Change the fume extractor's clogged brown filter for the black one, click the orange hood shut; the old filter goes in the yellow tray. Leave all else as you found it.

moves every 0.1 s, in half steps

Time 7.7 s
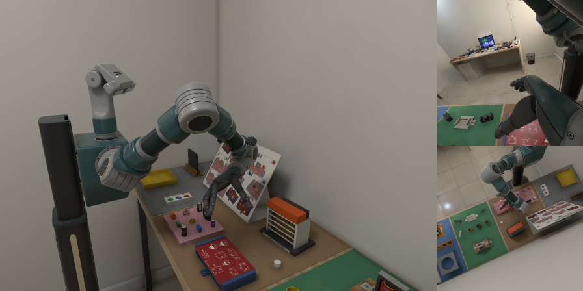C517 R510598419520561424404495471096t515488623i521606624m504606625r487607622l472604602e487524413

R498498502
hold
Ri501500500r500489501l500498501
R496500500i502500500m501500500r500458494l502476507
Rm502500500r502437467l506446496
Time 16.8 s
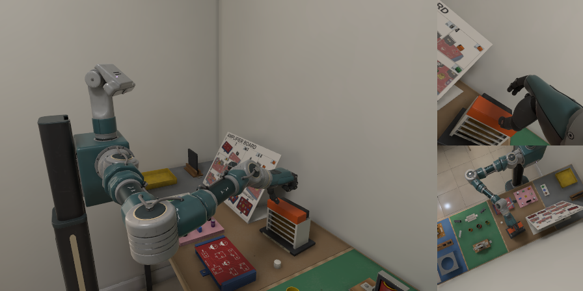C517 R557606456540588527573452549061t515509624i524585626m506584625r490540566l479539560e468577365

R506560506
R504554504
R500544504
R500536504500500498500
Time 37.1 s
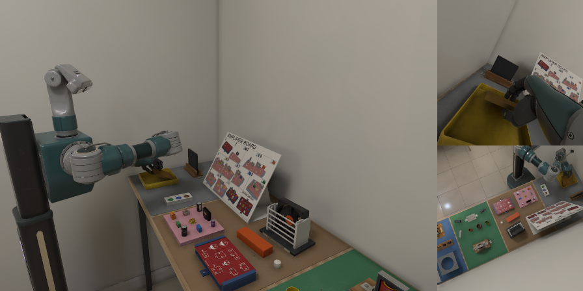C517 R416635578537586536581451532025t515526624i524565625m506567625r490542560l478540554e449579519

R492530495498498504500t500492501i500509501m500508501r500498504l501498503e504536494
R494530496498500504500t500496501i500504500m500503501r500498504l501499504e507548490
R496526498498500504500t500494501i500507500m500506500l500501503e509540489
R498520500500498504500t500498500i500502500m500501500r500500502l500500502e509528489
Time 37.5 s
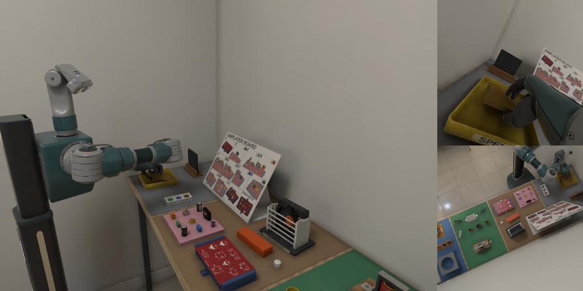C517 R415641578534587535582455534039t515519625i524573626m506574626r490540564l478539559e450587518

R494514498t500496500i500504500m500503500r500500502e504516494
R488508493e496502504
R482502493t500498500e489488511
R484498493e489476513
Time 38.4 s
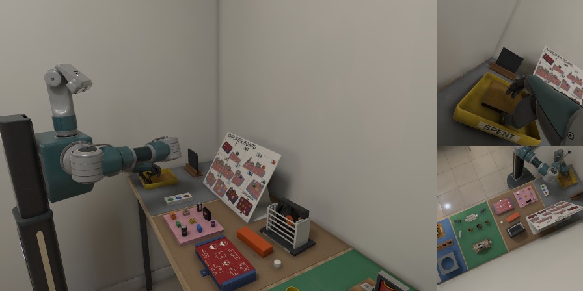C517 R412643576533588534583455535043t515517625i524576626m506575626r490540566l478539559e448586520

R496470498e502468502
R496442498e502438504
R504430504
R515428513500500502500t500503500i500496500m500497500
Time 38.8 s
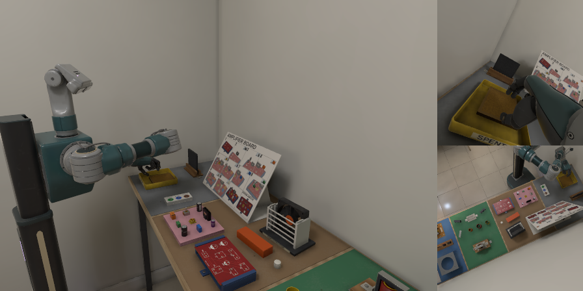C517 R413633577533588535582455535043t515518625i524576626m506575626r490540566l478539559e448576520

R536430525500500504500t500509500i500491500m500491500e532472470
R551428536498500504500t500503500i500497500m500498500
R561430543498500504500t500507499i499497499m500497499r500501499l501501499
R565432547500498504500t500502500i500496500m500497500r500501501l501500500
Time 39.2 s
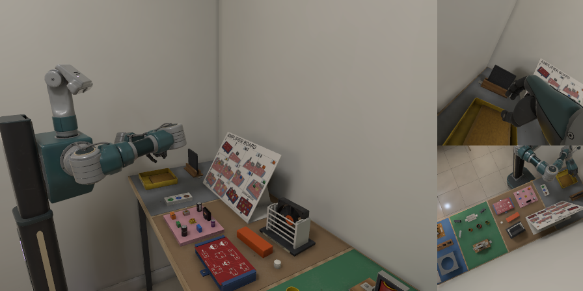C517 R423618584530589533584458535031t515524624i524570625m506570625r490540565l479539559e455569513

R571442549500498504500t500504500i500495500m500495500r500500501e524466468
R574452552498498504500t500504500i500496500m500495500l500500501e518470473
R578464558498498504500t500503499m500498499e516488479
R582478560500498504500t500507498i499496499m500497499r500500498l500500499e513512487
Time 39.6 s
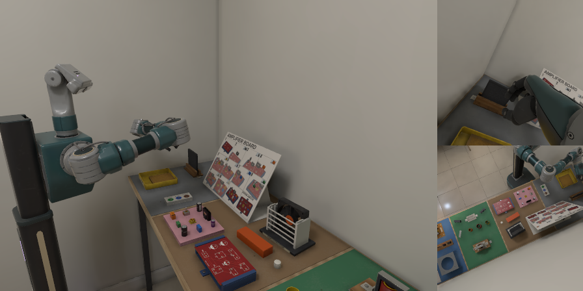C517 R440607596527591531585462537021t515529624i524565625m506564625r490540566l479539560e459563507

R584488560500498504500t500499500i500499500m501500500r499500500l500500499e511516491
R582496558498498504500t500502500i500499500m500498500r500500499e502516502
R569502549500500504500t501506499i500497499m500496499r500500498l500501498e498512506
R549510538500500502500t500499500i500501500m500500501r500500501l500500501
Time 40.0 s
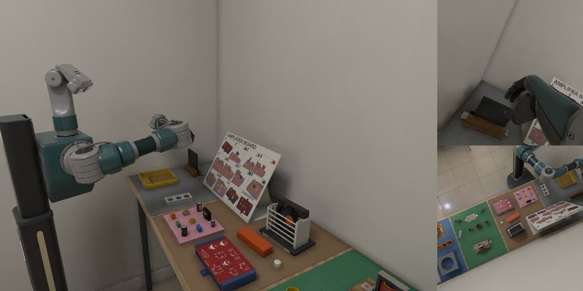C517 R457606608523593530586466538014t515533623i523562625m506562625r490540565l479539558e460566507

R526522522t500497501m500502501
R511530511
R502522504
R498510500
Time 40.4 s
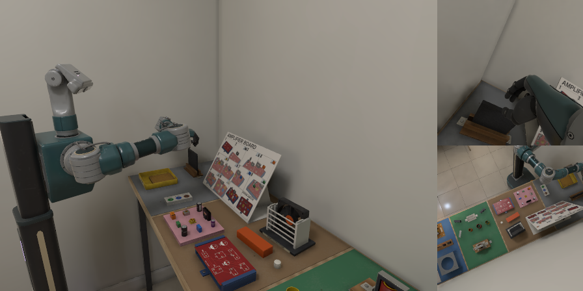C517 R462611611523593530586466539019t515530624i523564625m506564626r490540566l478539560e459569508

hold
hold
R498500500
hold
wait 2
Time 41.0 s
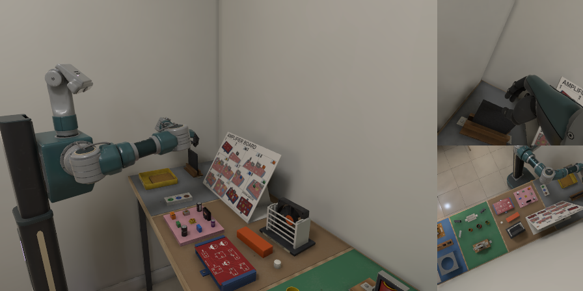C517 R462611611523593530586466539019t515530624i523564625m506564626r490540566l478539560e459569508

R498516500500498502500
R500534502
R500536502
R498528502t500503500i500498500m500497500
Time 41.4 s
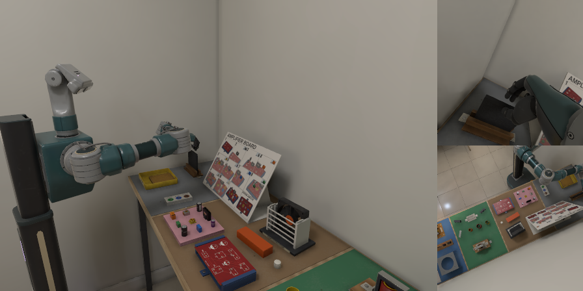C517 R462618612522593530586467539019t515530624i523564625m506564626r490540566l478539560e460573508

R498522500t500505500i500496500m500494500e498508504
R500520500i500496500
R500510502t500504500i500496500m500494499
Rt500504500i500496500m500494499
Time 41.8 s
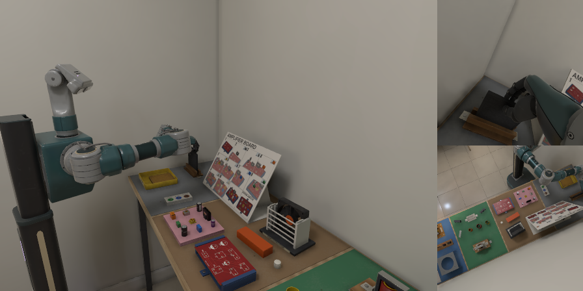C517 R462621612522593530586467539009t515534625i523559625m506558626r490540566l478539560e460574508

R498500500t500499500i500496500m500499500
Ri500495500
Rt500507498i500498499m500496498r500500499l501500499
Rt501514496i499497498m500493497r500500497l501500497
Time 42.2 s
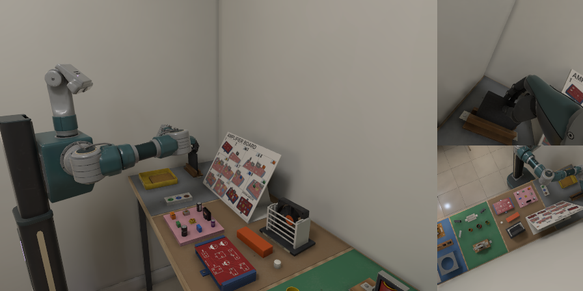C517 R462621612522593530586467539007t515534624i524557625m507557626r490540566l479539559e460574508

Rt501519494i498495497m499492496
Rt501517494i498493497r500500497l501500497
Rt501515495m499491496r500500497
Rr500500497l501500498
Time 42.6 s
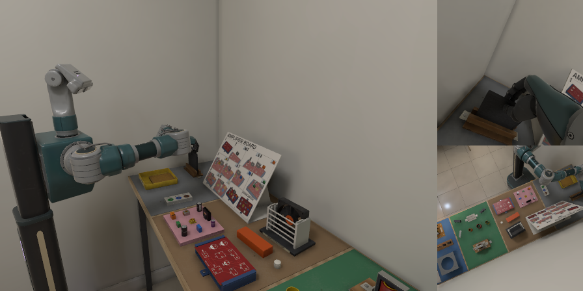C517 R462621612522593530586467539006t515536624i523557625m506557626r490540562l479539556e460574508

R498496500r500500497l500500498
R498482500
R498464500500500504500r500501497l500501498
R498444498495498512500
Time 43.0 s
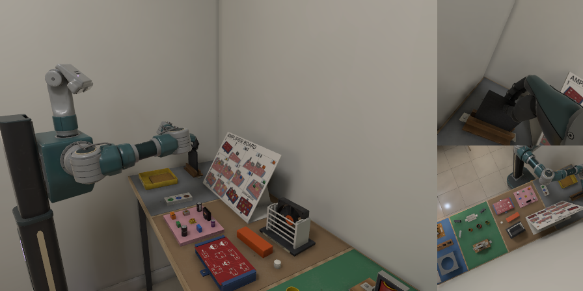C517 R462616612519594529587470540006t515536624i523557625m506557626r490540558l479540553e460573508

R501434492491496515500
R498440472r500501499l500501499e514464477
R494454447e525468460
R494458421502500498500e537472441
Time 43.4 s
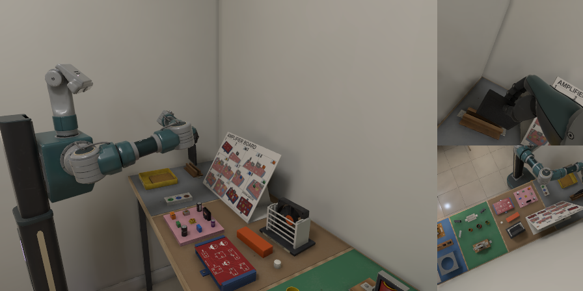C517 R462605604514595527587476542006t515536624i523557625m506556625r490541557l478541552e463565503

R495460403502500496500m500493497r499501499l500501499
R500462396502500494500
R504466396503500492500
R514470397503498492500r500502499e535488404
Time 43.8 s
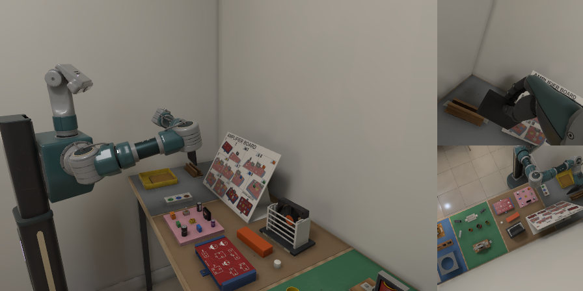C517 R463596582518594530586470542006t516536624i523557625m507556625r490542556l478542551e472561485

R522476395503498492500e530490398
R534484396503498492500e526500388
R542488401503496492500e521510381
R546490401504496494500e511516378
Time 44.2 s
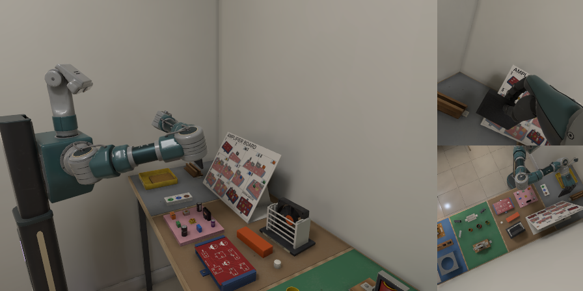C517 R472593559523592533583464543006t516536624i523557625m507556625r490543556l478542551e478561461

R545492403504498494500e503520374
R547494403505498492500e491520373
R547494403503498492500
R547492403503496492500
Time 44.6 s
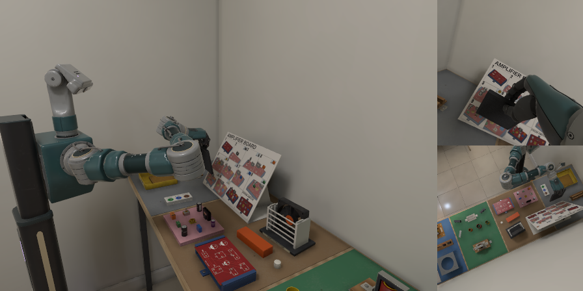C517 R484591538527589536580458543006t516536624i523557625m507556625r490543556l478542551e477565433

R547492405505496492500
R547492405505498492500
R547492405505498492500
R549492403505498492500
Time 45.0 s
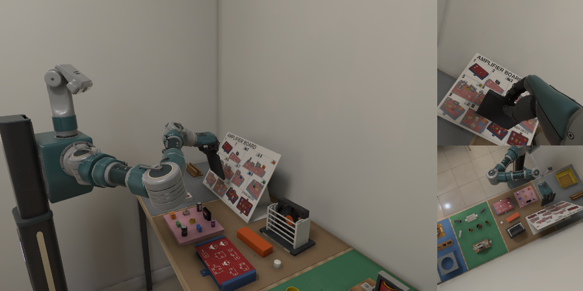C517 R495589517531586540577452543006t516536624i523557625m507556625r490543556l478542551e466573407

R549492403505498492500t500516494i500494498
R547492405505496492500
R549492405505496492500
R549490403507498492500e420528438
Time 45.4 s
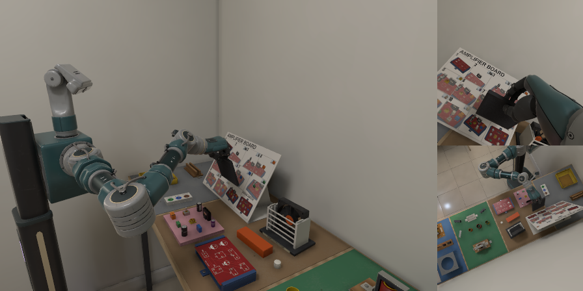C517 R507588496535583544573447543005t516536624i524557625m507556625r490543556l478542551e450579388

R549490403507498492500e426528446
R551492406505498492500e435520457
R557494408505498492500e446512468
R563494412505498492500e461502479
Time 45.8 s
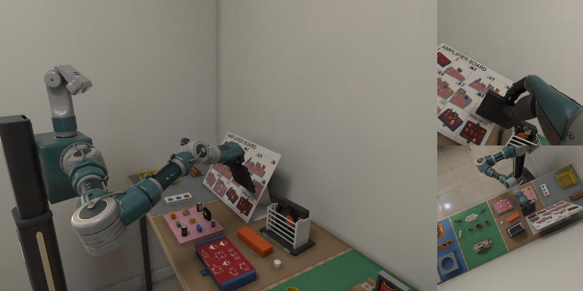C517 R519586476538579548569441542005t516536624i524557625m507556625r490543556l478542551e436583379

R568496417502500494500e481500491
R576500421e500498500
R580500428e514502507
R581502432e525504514
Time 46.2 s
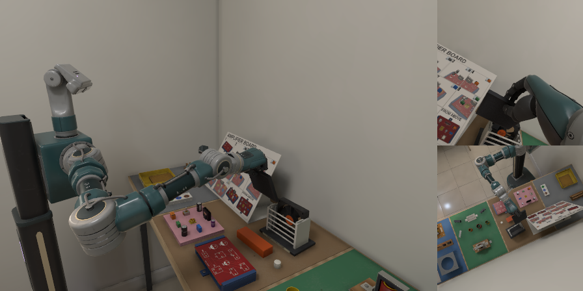C517 R536586459539578548568440542005t516536624i524557625m507556625r490543556l478542551e435583378

R579502438e533502518
R562504452e531502518
R540510469
R517516485
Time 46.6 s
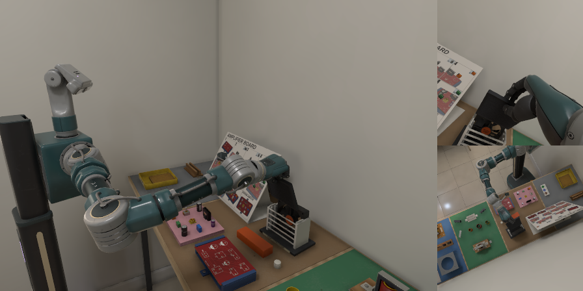C517 R549588449539578549568440542005t516536624i524557625m507556625r490543556l478542551e441583382

R502522496
R498520500
R496516502
hold
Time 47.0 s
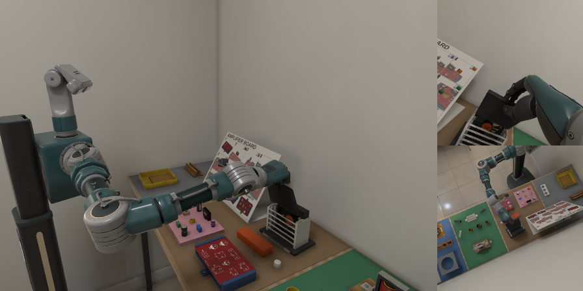C517 R549593449539578548568440542005t516536624i524557625m507556625r490543556l478542551e440584382

R496502502
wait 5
R496496502
hold
hold
hold
